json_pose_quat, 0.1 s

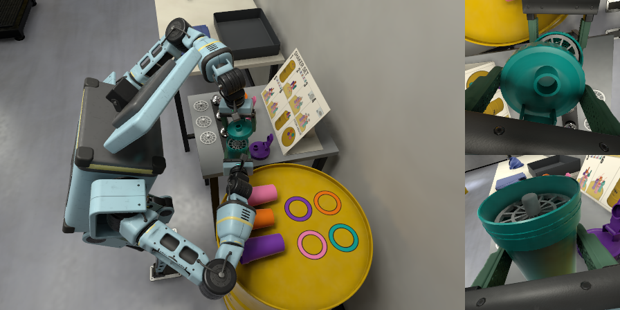R 467 0 138, 19 96 -21, 98 -19 0, 74. L 479 11 262, 14 -8 -99, -91 39 -16, 95. Base. Camera 289 -697 1078, 13 58 -80, 98 -21 1
{"right": {"position": [0.467, 0.000, 0.138], "rotation": [0.398, -0.600, -0.495, -0.486], "gripper": 0.074}, "left": {"position": [0.479, 0.011, 0.262], "rotation": [0.039, -0.549, 0.832, -0.072], "gripper": 0.095}, "base": [0.000, 0.000, 0.000]}

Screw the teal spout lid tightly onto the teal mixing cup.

{"right": {"position": [0.467, -0.001, 0.138], "gripper": 0.064}, "left": {"position": [0.467, -0.008, 0.232], "rotation": [0.050, -0.669, 0.738, -0.075], "gripper": 0.086}}
